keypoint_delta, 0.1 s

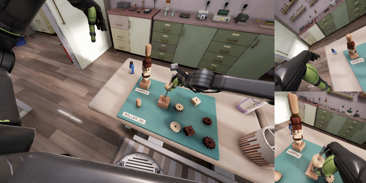R 188 424 384, -34 93 14, 39 0 92, 28, tips 16 17 125, 16 74 125, 6 45 63, -10 43 55, -22 42 51. L -164 174 466, 0 100 0, -16 0 -99, 96, tips 15 12 123, 21 -106 124, 4 -106 125, -13 -107 122, -28 -104 102. Camera 630, 0 77 63, 100 0 0

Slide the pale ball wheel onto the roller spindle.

R500546500506501515494500486t502522496i502478495m500500500r500500500l501500500 L499500500501500500501500500
